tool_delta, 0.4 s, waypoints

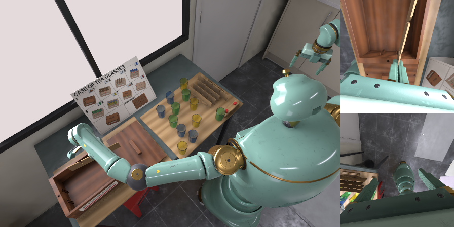R 630 749 701, -1 100 1, 89 1 -45, 110. L -384 899 339, 0 100 2, -47 -1 88, 2. Base. Camera 1066, -4 85 52, 100 5 0

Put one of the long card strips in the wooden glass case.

R500500500 L500500500500500500498 B477561500
